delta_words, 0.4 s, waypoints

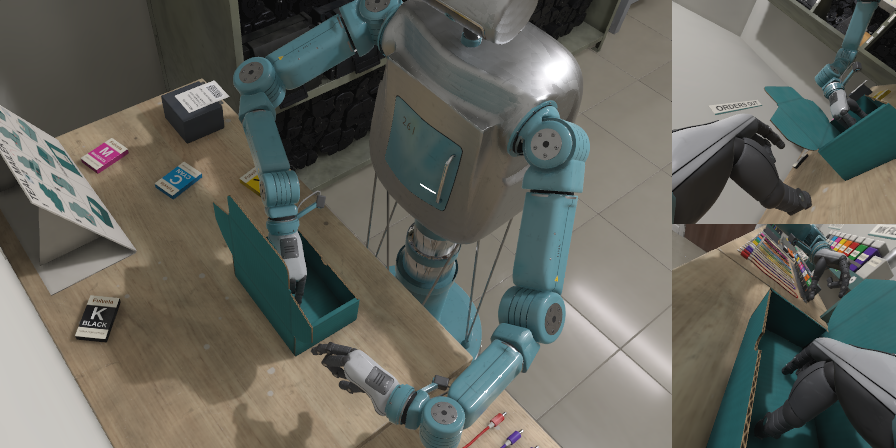R -27 1152 767, 0 100 -1, 19 -1 -98, 52, tips 14 -1 125, 15 88 128, 6 45 63. L 47 1054 534, -60 70 38, 60 71 -37, 48, tips 15 -4 124, 15 -90 125, 6 -43 74. Base. Camera 1169, 4 77 63, 100 -5 0

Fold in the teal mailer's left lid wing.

R left 1 down 16 away 4 tipaway 0 close 15t501509501i501498500m500500500 L left 6 down 2 away 32 cw 3 close 1t500500500i500500500m500500500 B500500500
